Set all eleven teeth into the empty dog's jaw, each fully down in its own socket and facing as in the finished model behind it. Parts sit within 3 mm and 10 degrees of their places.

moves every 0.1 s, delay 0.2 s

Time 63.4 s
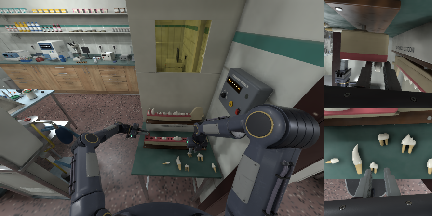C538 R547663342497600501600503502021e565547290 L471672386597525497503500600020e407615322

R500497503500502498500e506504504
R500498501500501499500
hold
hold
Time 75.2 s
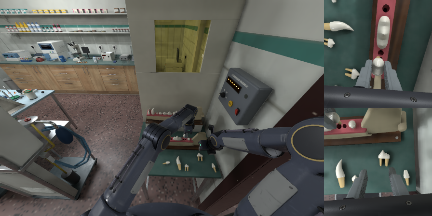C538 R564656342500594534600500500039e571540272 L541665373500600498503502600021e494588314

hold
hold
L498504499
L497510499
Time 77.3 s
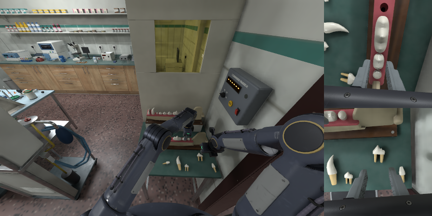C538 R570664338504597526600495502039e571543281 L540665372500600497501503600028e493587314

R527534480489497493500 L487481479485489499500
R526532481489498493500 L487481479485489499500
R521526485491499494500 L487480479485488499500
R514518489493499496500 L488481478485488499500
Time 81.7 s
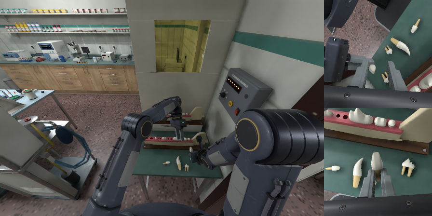C538 R541660339486580559597498526010e546539278 L527641348518581444459558571033e476576317

R474485505510496505500
R485492502
R494497500502499501500
hold
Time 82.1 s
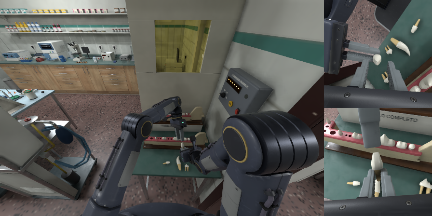C538 R530654341478569569595500531010e540539275 L527641348518581444459558570033e476576317

R500499499
L500501498
L501509492
L503517486500501499500
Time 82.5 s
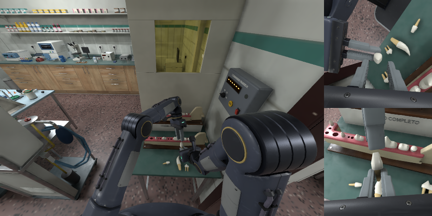C538 R530653341478569569595500531010e540539276 L527642348518581444459558570033e476576317

L503519485e497499500
L503516487
L501509493
hold
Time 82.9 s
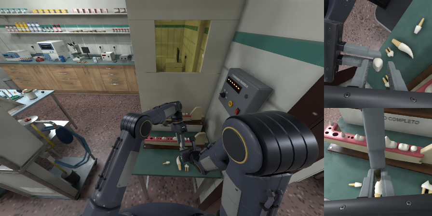C538 R530653341478569569595500531010e540539275 L529649344518581444460558571033e475575316

hold
L500499499500500500481
hold
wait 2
L499500499
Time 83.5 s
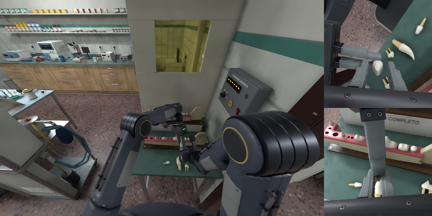C538 R530653341478569569595500531010e540539275 L529649343518581444460558571033e475575316

hold
R500499499500500500507
hold
hold
hold
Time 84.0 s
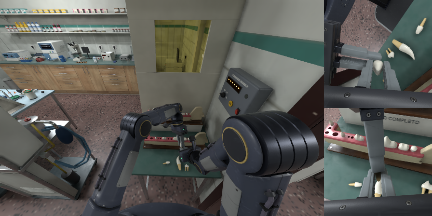C538 R530653341478569569595500531010e540539275 L529649343518581444460558571018e475575316

R500498497
R503491491
R508485485500501500500 L499498499
R518488486495504499500 L495495503501503499500
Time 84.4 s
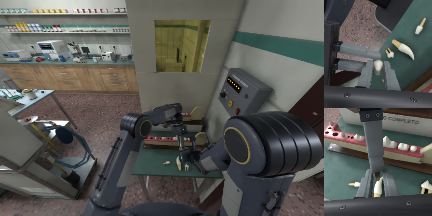C538 R531652340478569569595500531017e542538273 L529650343518581444460558571018e475575316

R528496493490507498500 L490492508502508498500
R534503501487509498500 L484495511504513496500
R537508505485510498500 L480500510505517495500
R536509506485510497500 L478503509505518496500
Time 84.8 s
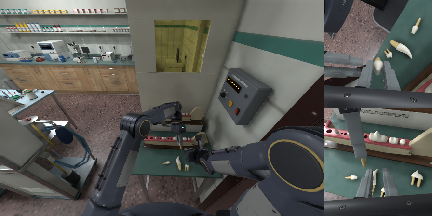C538 R541650337484577562597502523017e555535264 L526648346515582445469557576018e474575317

R537509506485511497500 L478504509505519496500
R535509505486510498500 L479504508506519496500
R534508505486510498500 L478503508506519495500
R527506504489508498500 L479503509505519495500
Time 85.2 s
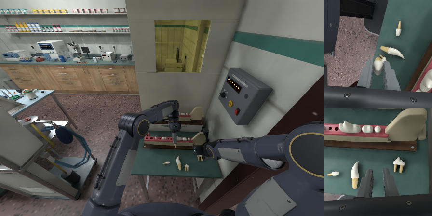C538 R556654340495589546600502508017e566538268 L517649350506585448494552585018e472575318

R519504503492505498500 L478503509505519495500
R509502501496503499500 L479503509505519496500
R503500499498501500500 L479503509506519495500
L480504509506519495500
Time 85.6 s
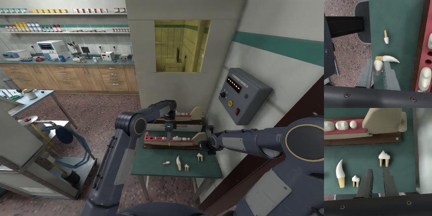C538 R565656342500594535600500500017e568539272 L508651354499589454521545587018e469574318

L479503509506519495500
L480503509505518496500
L480504510505519496500
L480504510506519495500
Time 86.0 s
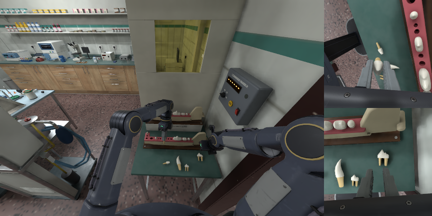C538 R565656341500594534600500500017e569540272 L500653358494592462547536581018e465572317

L479503510506519495500
L480503509506518495500
L480503510505519496500
L480503510505519496500
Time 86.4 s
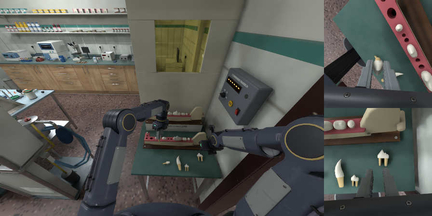C538 R565656341500594534600500500017e568540272 L492655363491596472569526567018e459569317

L480503510506519495500
L481503509506518495500
L481502510506519495500
L481503510505519495500e479499500
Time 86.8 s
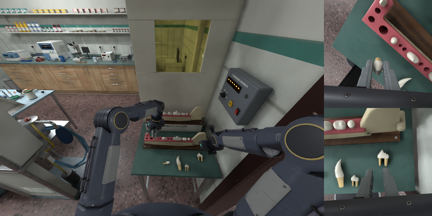C538 R565656341500594534600500500017e569540272 L484656367491598482586516548018e453567316

L481503510505519495500
L481503510505519495500
L482503509506518496500
L482504509506518496500
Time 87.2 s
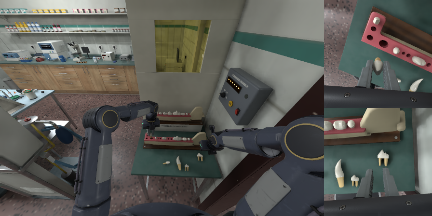C538 R565656341500594534600500500017e569540272 L477658371495599491597507523018e445566315

L482505509506518495500
L486512507504514496500
L492517504502509498500
L497514501501504499500
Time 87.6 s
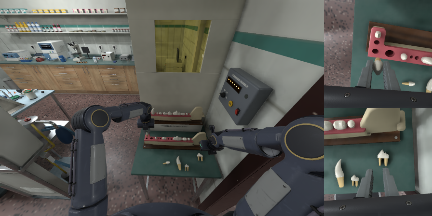C538 R565656341500594534600500500017e569540273 L470661375500600499600500500018e437566314

L499505500
L499499499501500500500
hold
hold
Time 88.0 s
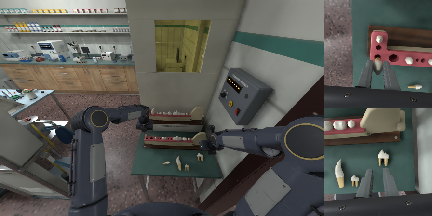C538 R565656341500594534600500500017e569540272 L469664376500600500600500496018e436567315

L500506499
L501514499499499500500
L500519499
L500519499
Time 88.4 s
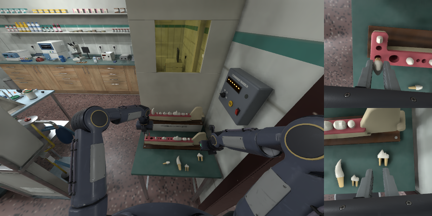C538 R565656341500594534600500500017e569540273 L469667376500600500600500496018e437568316

L500516499
L500512498500500500514
L500506498500500500507
L500502499
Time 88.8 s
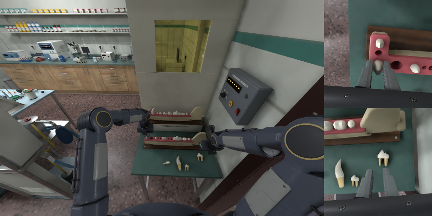C538 R565656341500594534600500500017e569540272 L469674376500600499600500497018e438572319

hold
hold
hold
hold
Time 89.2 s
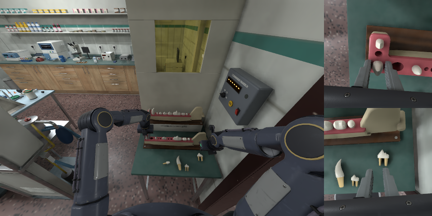C538 R565656341500594534600500500017e569540273 L469675376500600499600500497025e438572319

hold
L499487499
L501477498
L512477493499500500500
L525489485496499500516
L537501479494499500500
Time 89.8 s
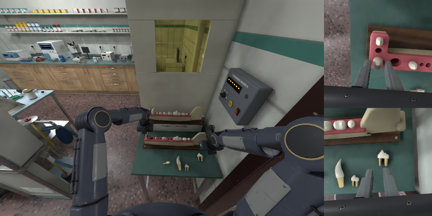C538 R565656341500594534600500500017e569540273 L471668375500600499600500497025e438569317

L543512475493498500500
L546516473493498500500e524512510
L546516473493498500500
L546517473493498500500
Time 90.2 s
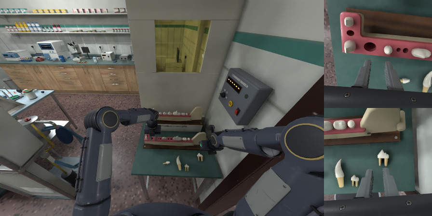C538 R565656341500594534600500500017e568540273 L487671366500600490600500499035e447571319

L546517473493498500500
L545516473493498499500
L547516472493498499500
L545516475494498500500
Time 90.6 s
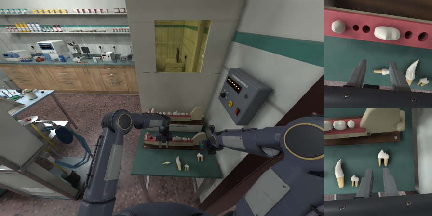C538 R565656341500594534600500500017e568540273 L507679355501598480600500502041e459577322

L544516475494498500500
L536513478494498499500
L526509484496498499500
L513504491
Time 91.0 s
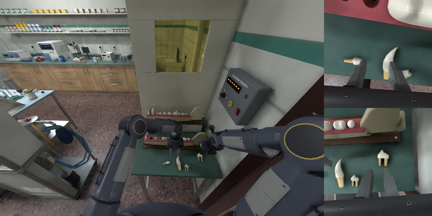C538 R565656341500594534600500500017e568540273 L524685345501596471600500505041e471585323

L505501496
L500499499500500500500
hold
hold
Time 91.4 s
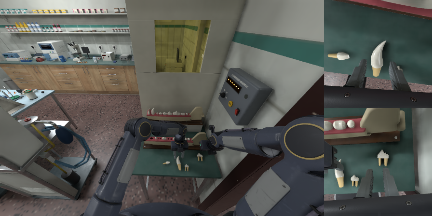C538 R565656341500594534600500500017e568540273 L528686343502595470600500506041e474587323

L498511496
L498521493
L498525492
L499518494
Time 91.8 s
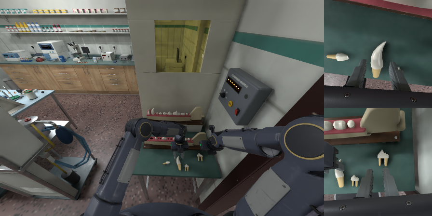C538 R565656341500594534600500500017e568540273 L528691342502595469600500506041e475589324

L499510496500500499500
hold
hold
L499499499500500500482
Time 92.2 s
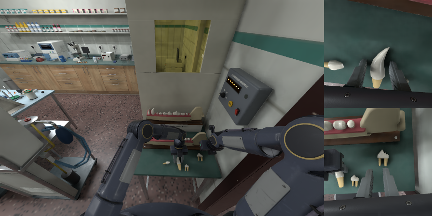C538 R565656341500594534600500500017e568540273 L528696341502595469600500506041e475591324

hold
hold
hold
hold
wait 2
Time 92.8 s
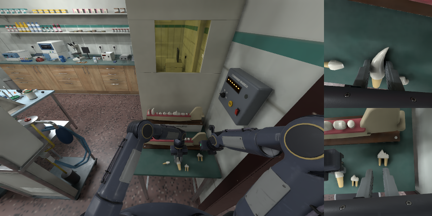C538 R565656341500594534600500500017e568540273 L528696341502595469600500506027e475591324

hold
L499486501501501500500e495495500
L497474504503502499500e491484497
L491468509508504498500
L485473511512507497500
L482480512515509496500
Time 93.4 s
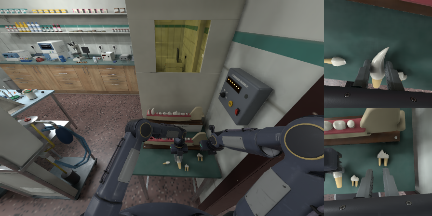C538 R565656341500594534600500500017e568540272 L527689342502596472600499504027e472585323

L481487511516509496500
L481490510516509495500
L482489510517510495500
L481489510517509496500
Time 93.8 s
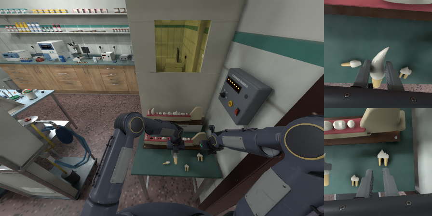C538 R565656341500594534600500500017e568540273 L520682347505600492599494491027e465572318

L482489511517509496500
L482489511517508496500
L481488511517508496500
L481487511518506496500
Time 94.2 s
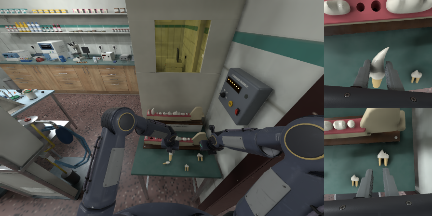C538 R565656342500594534600500500017e568540273 L513678352512598515597492476027e460563311

L481488511518505496500
L482489509517504496500
L483490507515503496500
L483489507515501496500
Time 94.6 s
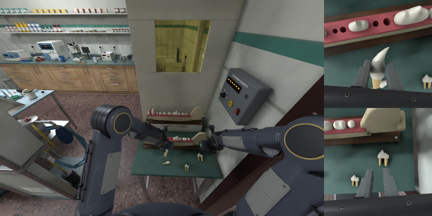C538 R565656342500594534600500500017e569540273 L505674357520590538594493466027e467554301

L481486511517500496500
L479483514520499496500
L477483514521497495500
L478484513520496495500
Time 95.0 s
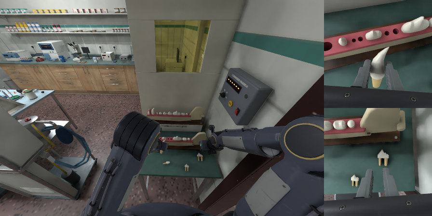C538 R565656342500594534600500500017e568540273 L498669360526579556593496463027e493557287

L478485512519495495500
L478485511519495495500
L477485510519495495500
L477485511518495495500
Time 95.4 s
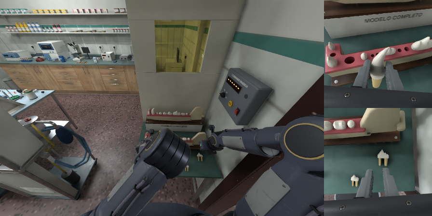C538 R565656342500594534600500500017e568540273 L489663366527558577595499468026e505567285

L478486513518495495500e510529518
L481492517515496496500e507529520
L488500521510497497500
L494504519505498498500
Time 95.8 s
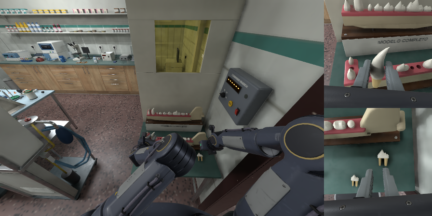C538 R565656342500594534600500500017e568540273 L481657371524535590597500474026e509578292

L498503510
R499499499
hold
hold
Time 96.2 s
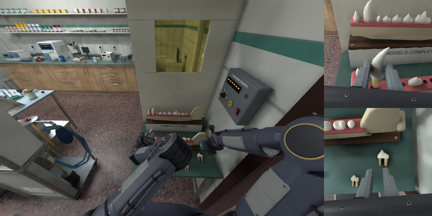C538 R565656342500594534600500500017e568540273 L478658377523529593597500476026e509582296

L499505498
L499511497500501499500
L500515498
L500515499
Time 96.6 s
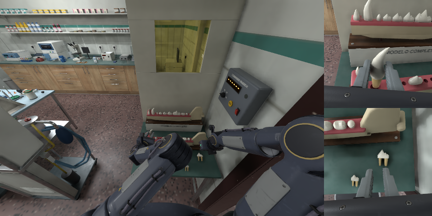C538 R565656342500594534600500500017e568540273 L478660377523529593597500476026e509584297

L499516499
L499516499e504517506
L499513499
L500509498500500500514
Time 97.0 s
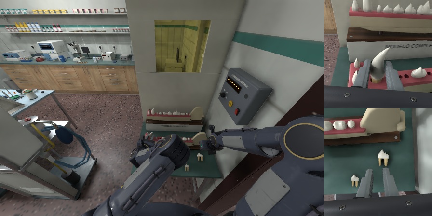C538 R565656342500594534600500500017e568540273 L478667377524529593597499476026e509590300

L500505498500500500504
hold
hold
hold
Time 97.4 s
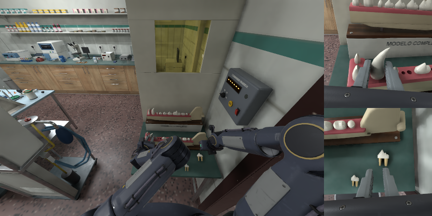C538 R565656342500594534600500500017e568540273 L479670377523528593597499476036e510593301

hold
hold
hold
L499499499
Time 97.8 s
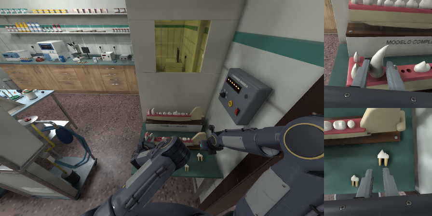C538 R565656342500594534600500500017e568540273 L479670377524529593597499476030e510593301

hold
hold
hold
R493508495498502500518 L497492490
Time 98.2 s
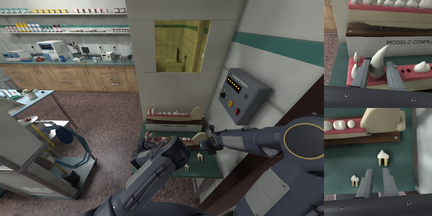C538 R565656342500594534600500500017e568540273 L478670377524529593597499476030e510593301

R486517491496503500500 L495486482499500500500
R478527486493504500500 L493484477494499500500
R473532484491505501500 L493488478489497501497
R470536482490506501500 L493491479485496502500e493459477
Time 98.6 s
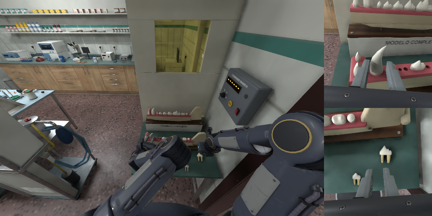C538 R560663339501596529600500496033e563541279 L477666371523532592597499476030e509587298

R470536481490506501500 L494493480483496503500e489458476
R471535481491505501500 L494494481482496502500e482456477
R472533482491505501500 L494494481482496502500
R477527485492504501500 L494495480482496503500
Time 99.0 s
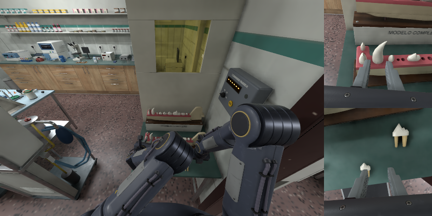C538 R548678332502599515599500488035e551547294 L475663363517552583598497482027e505570289

R483518489495503501500 L494494480482496503500
R491509494 L494494480482495502500
R496503497499501500500 L495494479482495502500
L494494479482496503500
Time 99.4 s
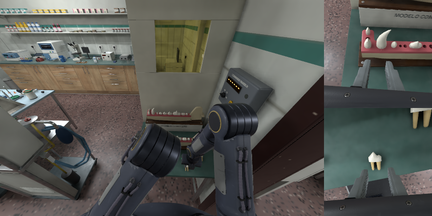C538 R541686327501600507599500483035e544552301 L473661355510572568599496489027e490552281

L494494479482496503500
L493492480482496503500
L494491481483496503500
L494492484486496502500
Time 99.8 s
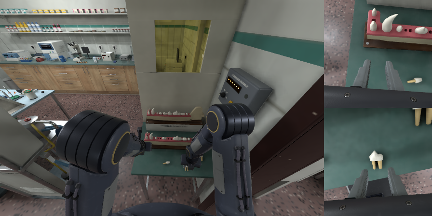C538 R541686327501600507599500483035e544553302 L471658347504588548600498496027e461540278

L497495486489497502500
L499498492494499501500
hold
L500500498
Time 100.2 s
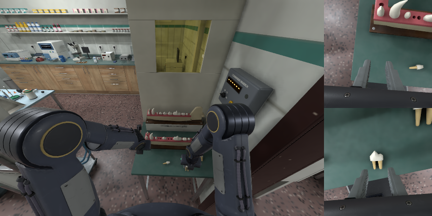C538 R541686327501600507599500483035e544553302 L469656342500594535600500500027e446539279

hold
R500501499
R500511500
R500522501500499500500
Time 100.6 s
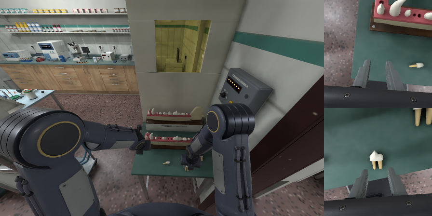C538 R541687327501600507599500483035e544553302 L469656342500594534600500499027e446539279

R500525501
R500520501
R499510500
R500503499
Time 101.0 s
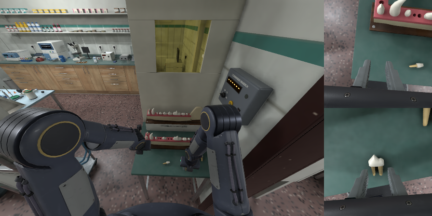C538 R541695328501600506599500484035e542560309 L469656342500594534600500499027e446539279

hold
R500499499500500500483
hold
hold
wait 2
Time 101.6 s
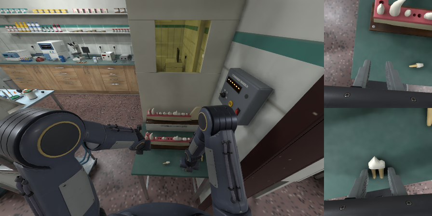C538 R541696328501600506599500484035e542561310 L469656342500594534600500499027e446539279

hold
hold
hold
R500486499501500500500 L507499502497504498500
R499472500502499501500 L515498505495508497500
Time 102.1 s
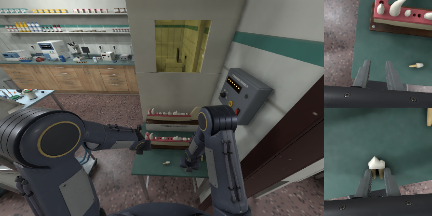C538 R541696328501600506599500484021e542561310 L469656342500594534600500499027e446539279

R494461506506495502500 L521497507493513495500
R490460511510491502500 L524496507492516494500
R487468515513488503500 L524495508491517493500
R487478516514487503500 L525495508491517494500
